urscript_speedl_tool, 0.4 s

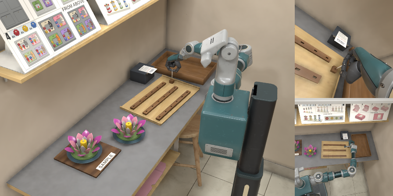R 147 1042 1835, -6 100 4, -81 -7 58, 0, tips 18 37 105, 20 52 107, 6 44 66, -10 40 59, -21 40 53. Base. Camera 1125, 0 56 83, 100 0 0

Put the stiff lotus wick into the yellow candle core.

speedl(in_tool([0.017, 0.000, -0.030, -0.02, 0.02, -0.04]), a=5)
rq_move(254)
set_thumb([0.000, 0.000, 0.000])
set_index([0.000, 0.000, 0.000])
set_middle([0.000, 0.003, -0.006])
set_ring([-0.002, 0.003, -0.004])
set_little([-0.001, 0.002, -0.002])
set_base([0.000, 0.000, 0.000])
